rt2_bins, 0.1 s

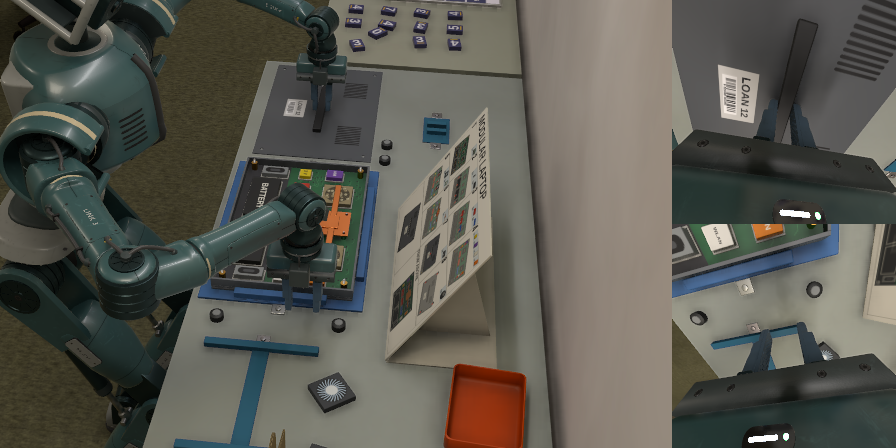R 459 -255 80, 1 0 -100, 100 3 1, 36. L 392 468 11, 0 -1 -100, 100 2 0, 19. Base. Camera 640 -1397 1220, -9 76 -64, 99 13 2

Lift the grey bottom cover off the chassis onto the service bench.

0 128 128 128 128 128 128 171 128 128 128 128 128 129 227 128 128 128
